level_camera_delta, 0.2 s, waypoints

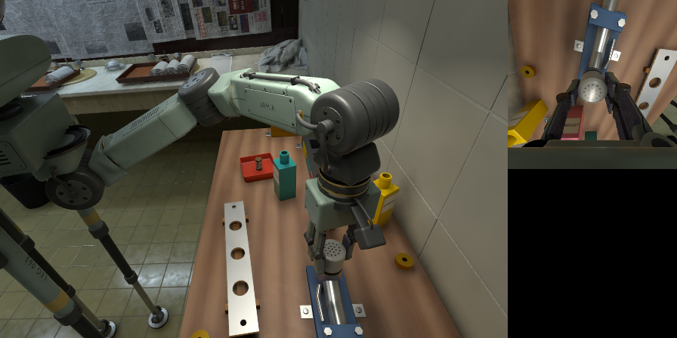R 98 384 269, 0 100 0, -98 0 -22, 41. Camera 482, -5 60 80, 100 8 0

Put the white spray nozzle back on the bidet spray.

R500503500500496500490
